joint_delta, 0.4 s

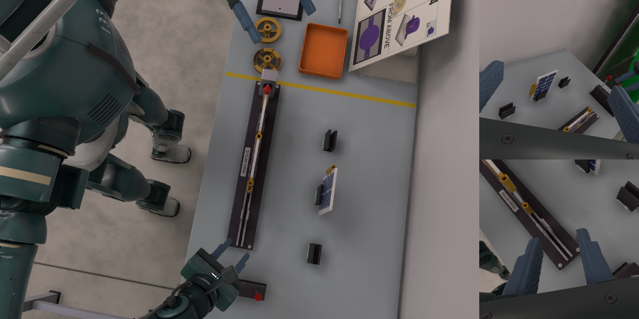R joints 96 89 -109 122 -69 41 -42, 404 -269 200, 35 60 -72, 87 -50 1, 37. L joints 29 51 -2 139 -103 63 16, 415 148 409, 63 -72 -29, -72 -68 11, 110. Torso joints 489. Base. Camera 410 -262 1070, -4 21 -98, 98 18 0

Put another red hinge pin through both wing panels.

R474601513464512489474506 L500500500500499500500500 B500500500
